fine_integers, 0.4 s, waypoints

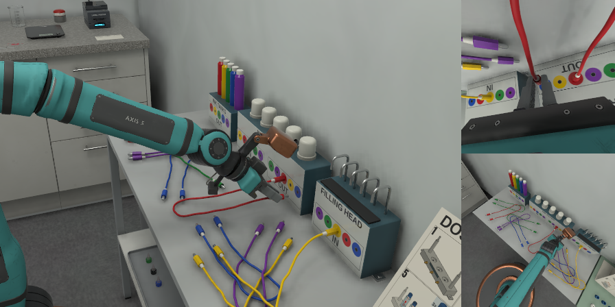R 679 17 66, 74 -6 -67, 7 100 0, 13. Camera 240 -906 710, 29 84 -46, 95 -32 2
67944,1695,6618,815,23001,-405,1325

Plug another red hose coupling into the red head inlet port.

67566,-6047,14356,876,22968,-412,19
